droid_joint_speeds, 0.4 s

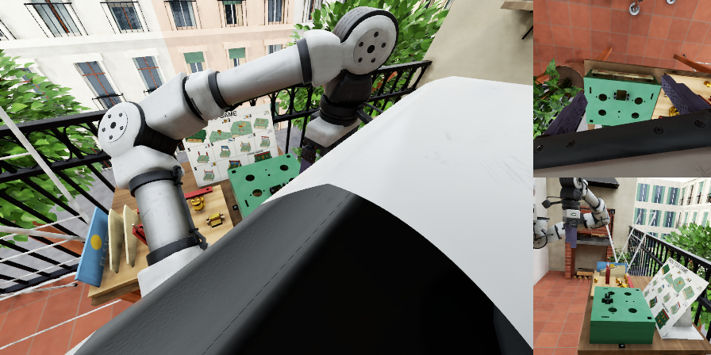R joints 9 109 59 115 58 108 47, 349 -342 366, 0 0 -100, 2 100 0, 110. Torso joints 607. Base. Camera 228 -56 638, 49 -47 -73, -69 -72 0

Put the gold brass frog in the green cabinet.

[-0.60, -0.12, 0.16, 0.22, 0.15, -0.17, 0.67, 0.11, -0.002, 0.000, 0.000, 0.000]
